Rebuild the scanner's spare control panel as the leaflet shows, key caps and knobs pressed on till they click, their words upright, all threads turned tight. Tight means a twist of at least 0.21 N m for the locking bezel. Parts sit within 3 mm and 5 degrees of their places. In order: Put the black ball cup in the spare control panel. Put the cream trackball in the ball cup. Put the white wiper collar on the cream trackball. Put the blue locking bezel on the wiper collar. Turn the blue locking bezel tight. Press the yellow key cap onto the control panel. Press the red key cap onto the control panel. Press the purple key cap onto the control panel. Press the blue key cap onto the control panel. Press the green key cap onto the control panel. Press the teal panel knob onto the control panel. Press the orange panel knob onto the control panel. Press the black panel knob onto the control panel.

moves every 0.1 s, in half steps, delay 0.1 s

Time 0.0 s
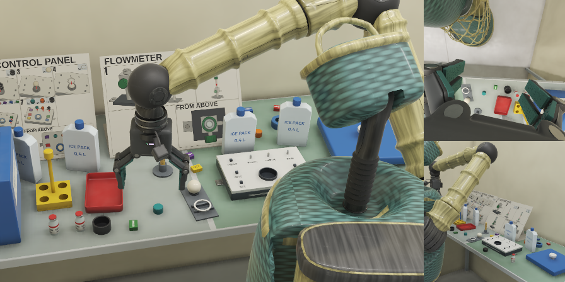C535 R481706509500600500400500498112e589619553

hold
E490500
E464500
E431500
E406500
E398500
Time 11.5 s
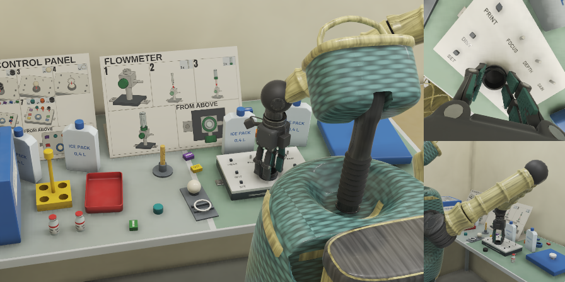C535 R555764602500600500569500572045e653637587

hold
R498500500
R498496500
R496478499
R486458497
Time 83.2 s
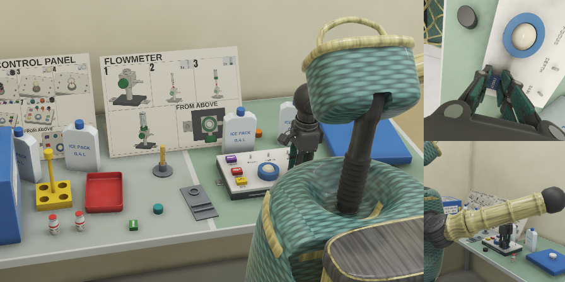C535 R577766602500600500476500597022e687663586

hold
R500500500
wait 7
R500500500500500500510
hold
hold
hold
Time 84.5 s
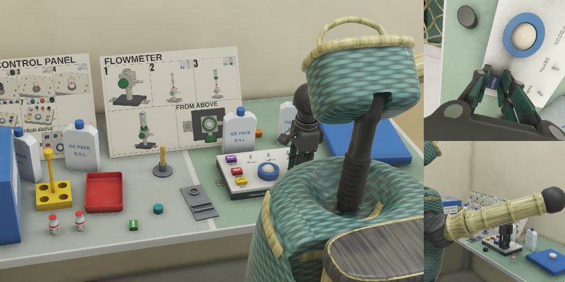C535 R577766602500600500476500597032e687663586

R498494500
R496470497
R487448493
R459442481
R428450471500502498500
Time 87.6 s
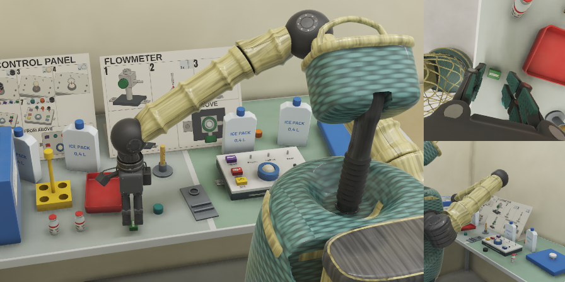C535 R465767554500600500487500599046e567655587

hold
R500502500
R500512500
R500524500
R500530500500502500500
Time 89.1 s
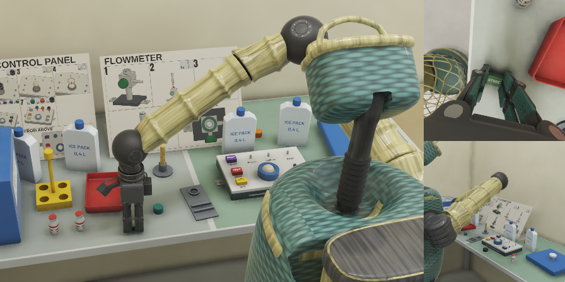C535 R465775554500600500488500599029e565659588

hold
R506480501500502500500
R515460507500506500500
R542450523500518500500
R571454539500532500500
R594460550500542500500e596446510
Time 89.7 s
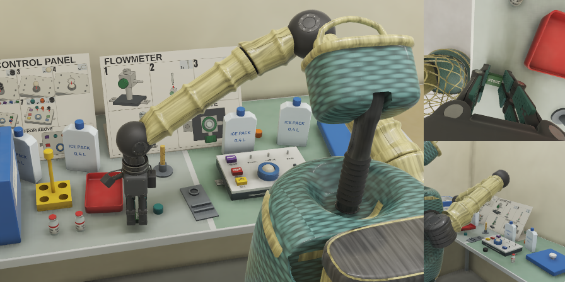C535 R471767557500600500497500600029e576651590

R605464555500546500500e605446506
R612468558498546498500e613452505
R614474561498542498500
R614478563500540498500
R614478561500538498500
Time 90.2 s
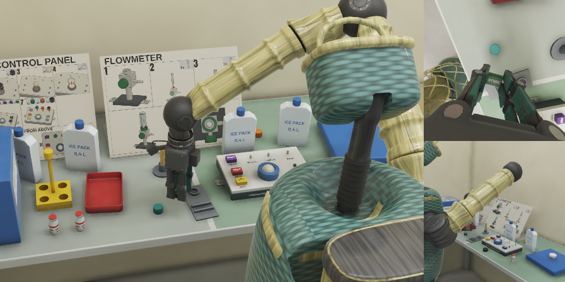C535 R500759573499600500537500593029e606639591

R616480561500538498500
R616484563498536498500
R616488563498536498500
R616490563500538498500
R616490561500540498500
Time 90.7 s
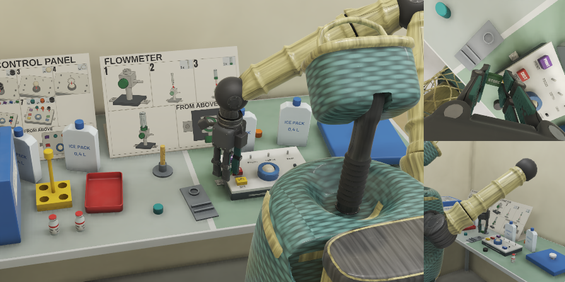C535 R531754589499600499566501575029e638636589

R616492561500540498500
R614498563500542498500
R614502563500544498500
R610508560500546498500
R601514554500546498500
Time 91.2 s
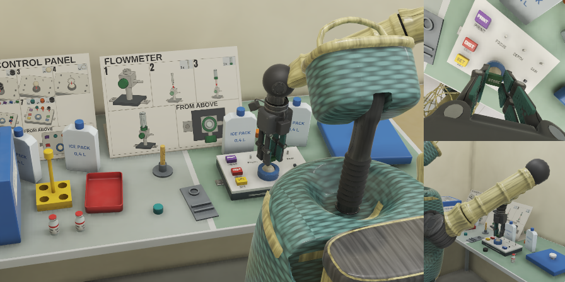C535 R561754605499600499590501544029e666637581

R575522542500534498500
R545528528500522498500
R520520512
hold
R500500500502500498500
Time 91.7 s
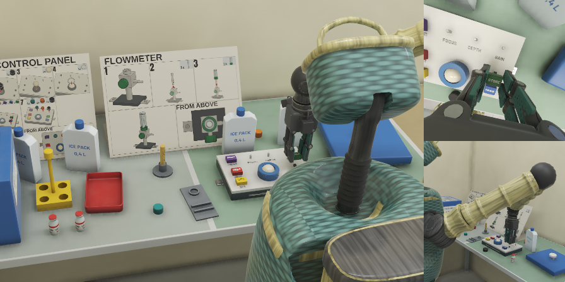C535 R576759613500600499597501523029e674639579

hold
hold
R500510500
R500518500
R500524502
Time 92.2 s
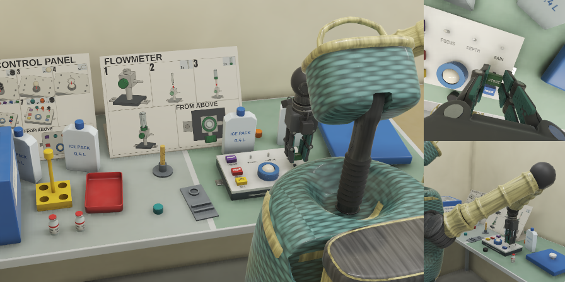C535 R576760613500600500597500523029e673640580

R500522502
R500516500
R500512498
R500512500
R500514500
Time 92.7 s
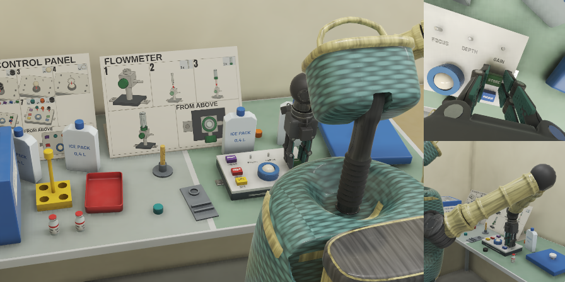C535 R576765613500600500597500523029e671641582

R500512500
R500510500
R500506502
R500502502
R500498502
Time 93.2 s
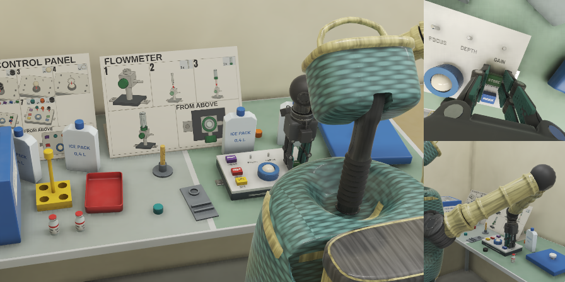C535 R576766613500600500597500523029e671642582

R500494502
hold
hold
R500500500500500500500
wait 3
R500500500500500500511
hold
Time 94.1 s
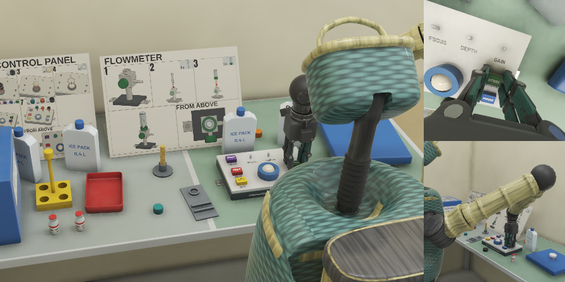C535 R576766613501600499597500523029e671642583

hold
hold
R498488498
R496464497502498500500
R483444492502484500500
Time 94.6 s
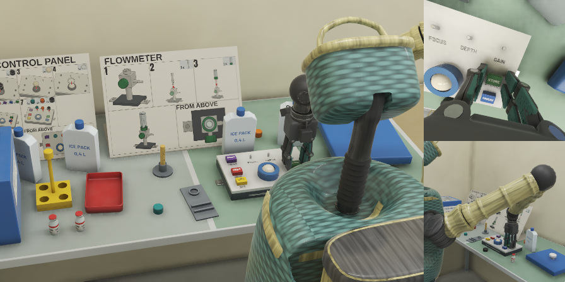C535 R576764613500600499597500524041e672640581

R453440480500458500500
R423448468500432500500
R403466457500414498500
R394480451500408498500
R388494448498410500500
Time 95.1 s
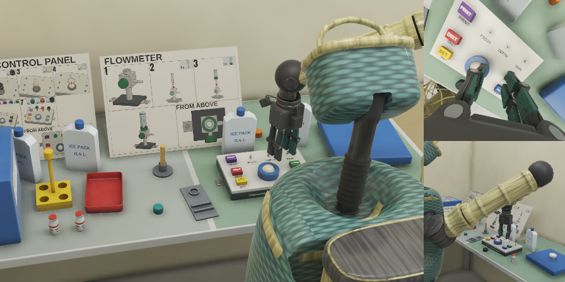C535 R558751605501600501571499571040e660638585

R384500447498414502500
R382506447498418502500
R384510447500422502500
R383514445500422502500
R382518447500422502500
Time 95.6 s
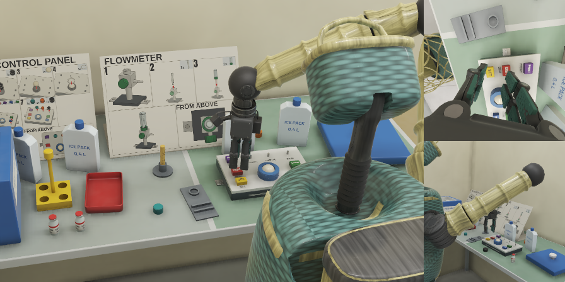C535 R528752591501600500501500600040e633643594

R382520447500422502500
R382522449500418502500
R384526447500414500500
R390528450500412500500
R401528455500412502500
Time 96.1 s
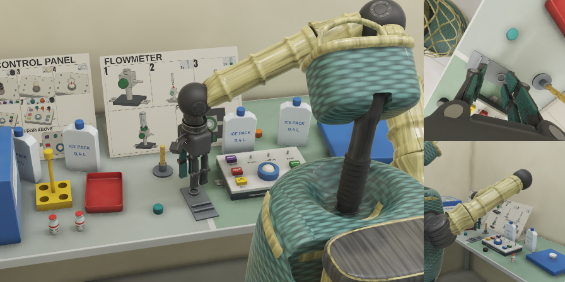C535 R497758577501600500431501573040e602655599

R414530462500420502500
R436530472500440502500
R461524482500462502500
R481514492500482502500
hold
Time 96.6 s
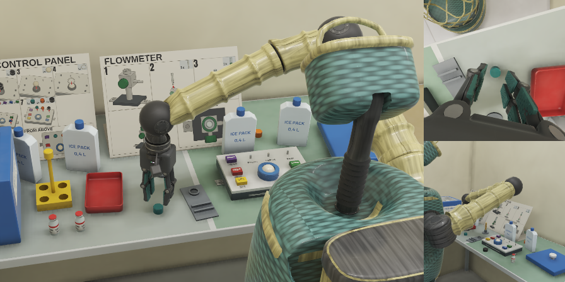C535 R479765570501600500403501524040e587665600

hold
R504514501
R506528501
R504536501
R502534500
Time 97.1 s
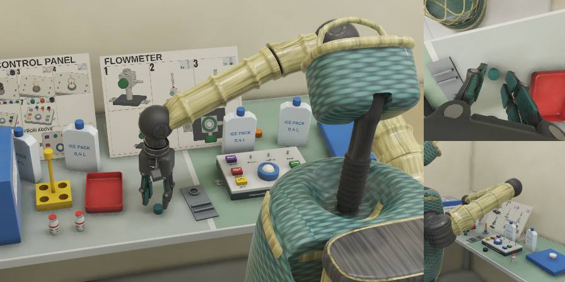C535 R480769570500600500403500524040e587667601

R502528500
R500518500
R500508500
hold
R500500500500500500473
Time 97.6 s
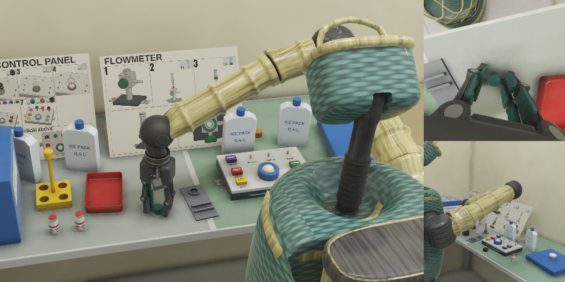C535 R480774570500600500403500524041e586669602

hold
hold
hold
hold
hold
R504478501
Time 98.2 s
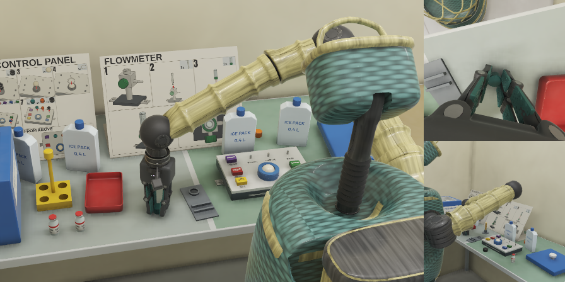C535 R480774570500600500403500524022e586670602

R512458509
R537446528
R561448550
R582456566
R593464575
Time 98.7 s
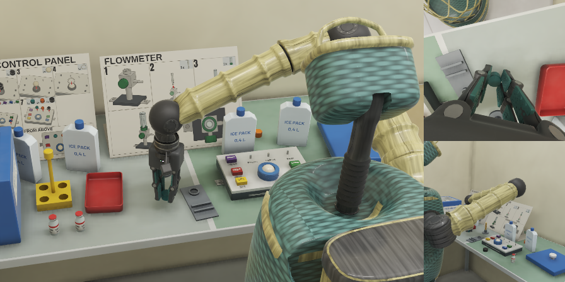C535 R489763577500600500403500524022e603664603

R596472577
R596478577
R598480580
R598482578
R600488578
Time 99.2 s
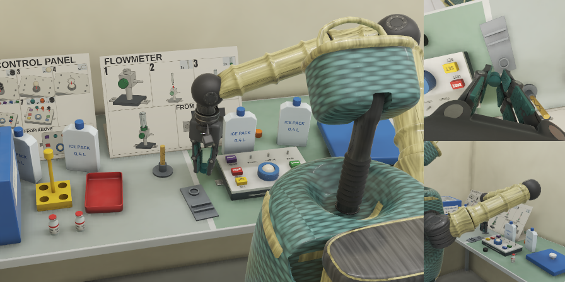C535 R515757598500600499403500524022e633663604

R600492580
R592496577
R584500569
R567508553
R546514536
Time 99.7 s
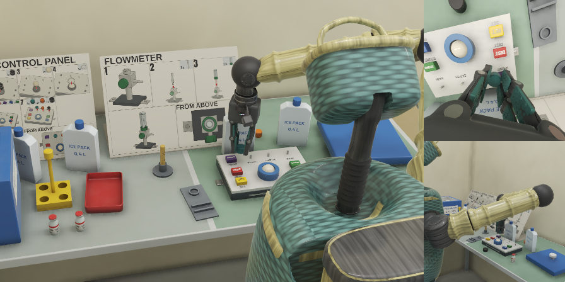C535 R540755618500600499403500524022e656667601

R521512519
R505504505
hold
hold
hold
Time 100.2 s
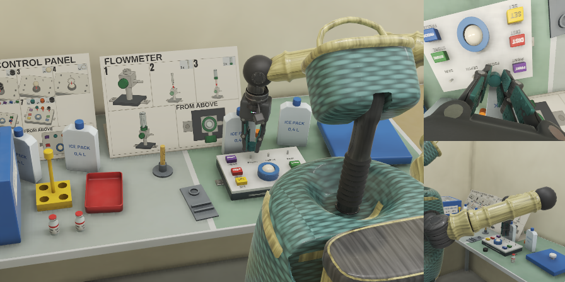C535 R544757621501600500403501524022e658668601

hold
R498510500
R498520500
R498524500
R498522500
R498518498
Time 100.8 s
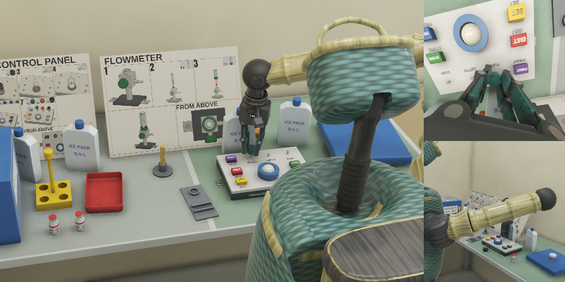C535 R544761621501600499403501524022e657669602

R500516500
R500516500
R500516500
R500516500
R500512500
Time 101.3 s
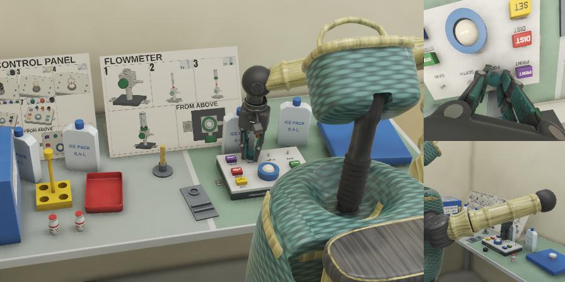C535 R544766621501600499403501524022e657671603

R500508500
R500504500
R500500500
R500496500
hold
R500494500
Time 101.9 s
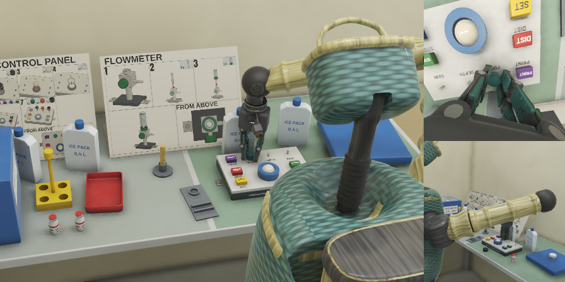C535 R544766621501600499403501524022e657671603

hold
hold
R500500500
hold
hold
hold
R500500500500500500511
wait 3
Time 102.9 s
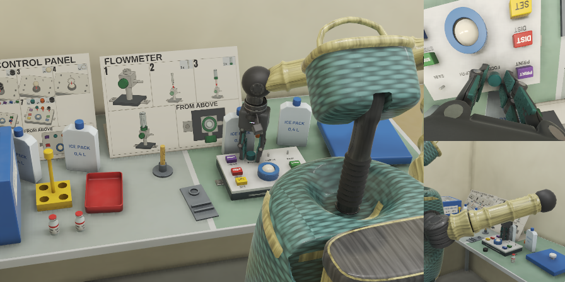C535 R544766621501600499403501524033e657671603

R498488498
R498464500
R500434500
R502404502
R509388508500502500500
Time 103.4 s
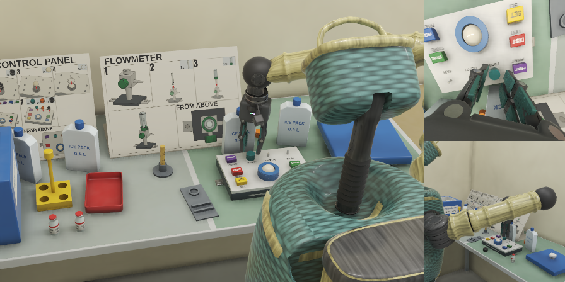C535 R544753622500600500403500524033e659665600

R518384520500506500500
R526396534500518500503
R529424549500546500500
R526458563500572500504
R524486581500586500500
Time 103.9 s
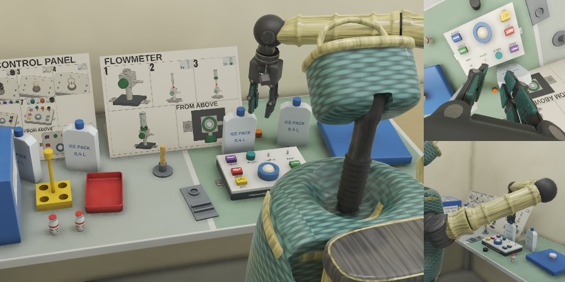C535 R551729632500600500416500554039e664656594

R519510594500590500500
R513534603500590500500
R505558601500576500500
R499584592502546498500
R497600575502520498500
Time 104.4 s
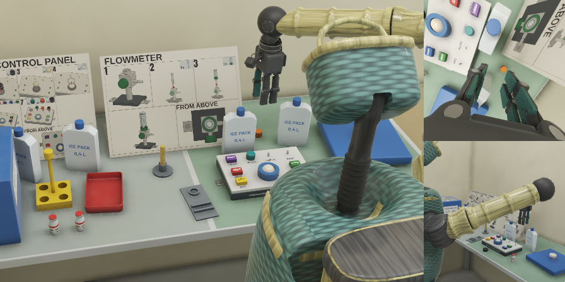C535 R554741658500600499470501595039e655659598

R496610548
R497606526
R498584510
R498556502
R498524498
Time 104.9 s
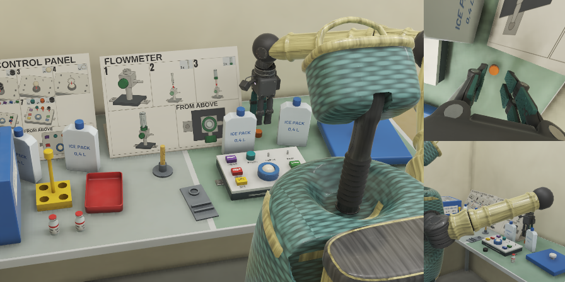C535 R554764665500600499473501596039e650670604

hold
hold
R498500500
R498506500
R496520497
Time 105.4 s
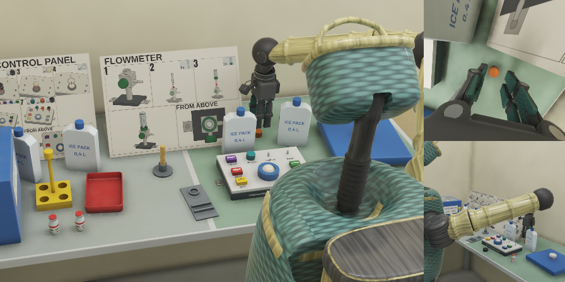C535 R553765665500600500472500596039e650671604

R497532495
R498538498
R500534500
R500526500
R500518498
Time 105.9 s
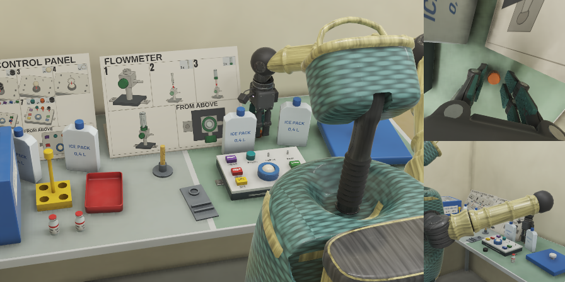C535 R553774665500600500472500596039e649675606

hold
hold
R498498500500500500475
hold
hold
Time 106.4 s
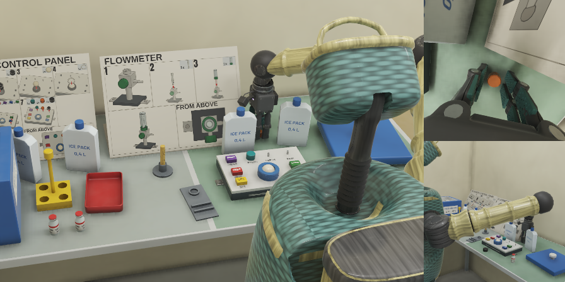C535 R553775665500600500472500596027e649675606

hold
hold
hold
R500476500
R500448498
R501418494
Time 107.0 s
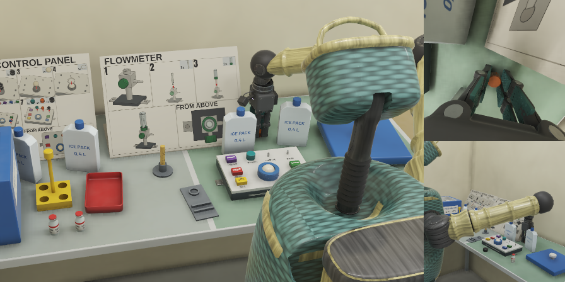C535 R553772665500600500472500596023e650673605

R504400489500502500500
R506384481500506500500
R510382470500510500500
R519392449498516500500
R525410432498522500500
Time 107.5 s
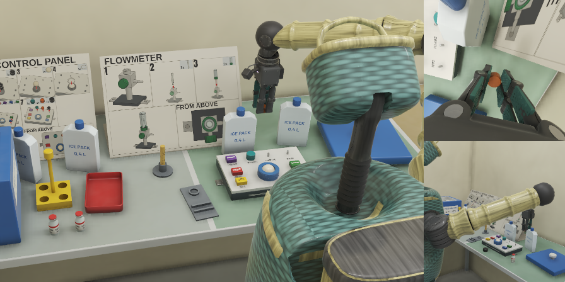C535 R555744660499600501478499598023e658658597

R524446415498526500500
R522482403498530500500
R513530400498532498500
R501564406498534500500
R490586422496532499500e501514506
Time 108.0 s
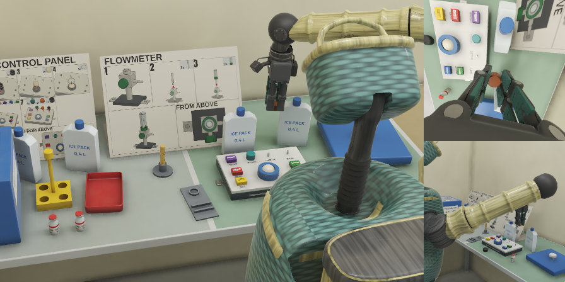C535 R560738636500600501504499600023e668651590

R486588442498530500500
R487576465498522500500
R490556480498514502500
R494528491500506502500
hold
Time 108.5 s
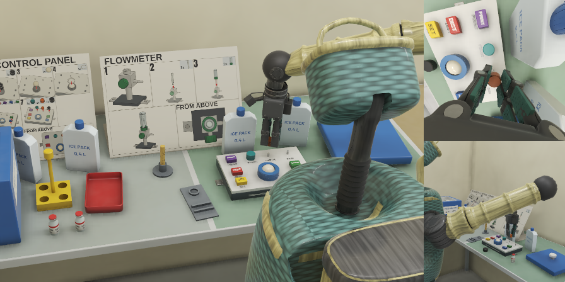C535 R557757625500600499524501597023e665655593

hold
hold
R500510500
R500520500
R500524500
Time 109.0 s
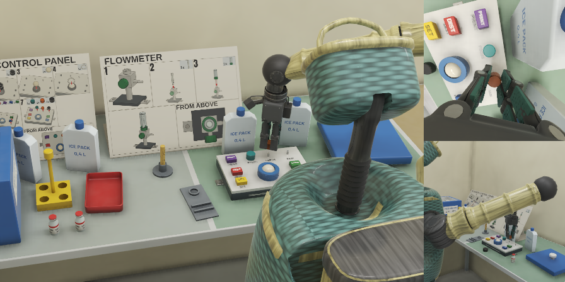C535 R557759624500600500524500597023e664656594

R500522500
R500518500
R500516500
R498516500
R498514500
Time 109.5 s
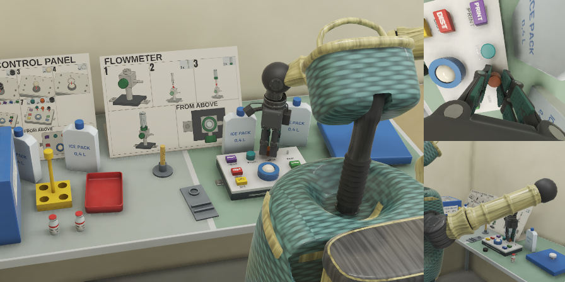C535 R558764624500600500524500597023e663658595

R500514500
R500512500
R500510500
R500502500
R500498500
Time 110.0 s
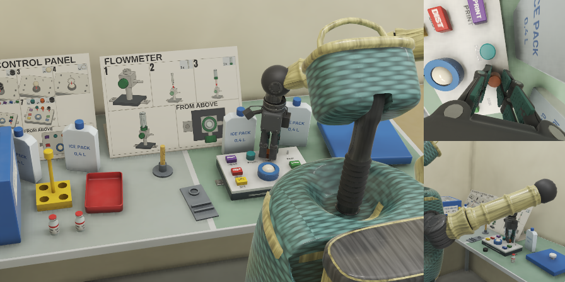C535 R557766624500600500524500597023e663658595

R500494500
hold
hold
R500498500
hold
hold
hold
R500500500
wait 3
R500500500500500500511
hold
hold
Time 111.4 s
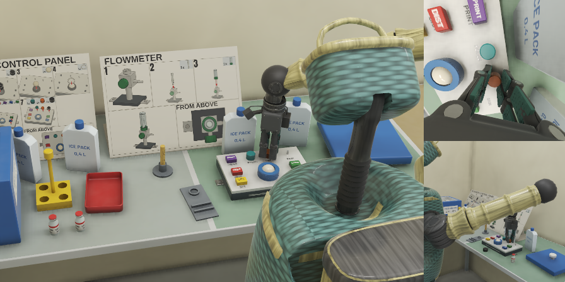C535 R558766624500600500524500597029e663658595

hold
R498494498
R498470498
R500448490500508500500
R500442461500528500500
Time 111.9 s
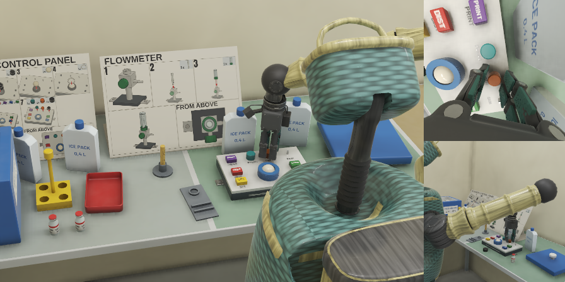C535 R558762624500600500525500597034e664655593

R500452431498548500508
R502468402498562500500
R504486384500568500513
R504504374500568500500
R501518378498566500500
